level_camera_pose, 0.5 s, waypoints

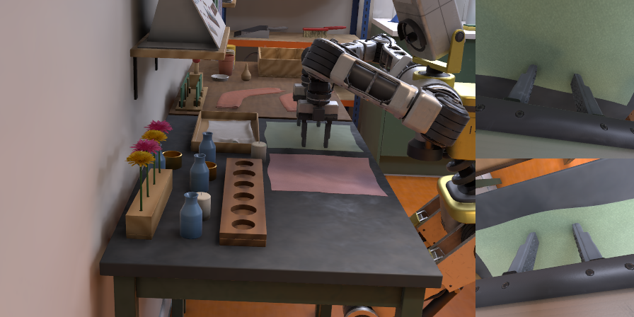R 247 539 1893, 0 100 0, 100 0 -3, 52. L 241 539 1680, 0 100 1, 100 0 -3, 52. Base. Camera 1352, 1 33 94, 100 -3 0
R562635723500600500600500497052 L560635670500600501600500497052 B500500500

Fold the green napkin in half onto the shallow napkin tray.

R562636723500600500600500497048 L560636670500600500600500497048
